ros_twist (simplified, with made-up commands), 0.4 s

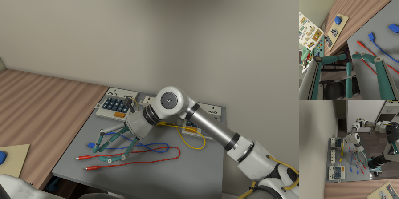R 312 74 95, -39 70 -60, 29 -53 -80, 21, tips 0 -16 200, 15 9 200, -15 9 200. Base. Camera -21 -202 673, 71 22 -67, 28 -96 -2

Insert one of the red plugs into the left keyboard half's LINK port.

twist: {linear: {x: 0.000, y: -0.001, z: -0.079}, angular: {x: 0.00, y: 0.00, z: 0.00}}
gripper: {position: 0.021}
thumb: {thumb_x: 0.000, thumb_y: 0.000, thumb_z: 0.000}
index: {index_x: 0.000, index_y: 0.000, index_z: 0.000}
middle: {middle_x: 0.000, middle_y: 0.000, middle_z: 0.000}
cmd_vel: {linear: {x: 0.000, y: 0.000}, angular: {z: 0.000}}
